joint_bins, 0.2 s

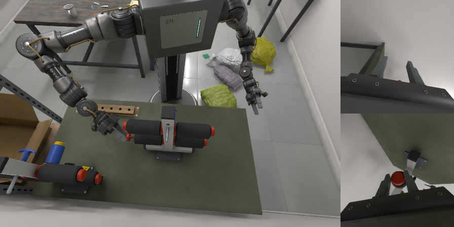R joints 96 84 -125 117 -5 5 25, 505 -368 160, 63 60 -49, -73 23 -65, 36. L joints -20 42 -15 102 19 20 -58, 480 385 57, 95 -28 14, -16 -5 99, 52. Torso joints 736. Base. Camera 794 -220 884, -44 11 -89, 23 97 0

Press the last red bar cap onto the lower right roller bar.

127 124 129 130 128 122 130 62 128 128 128 128 128 128 128 121 128 128 128 128
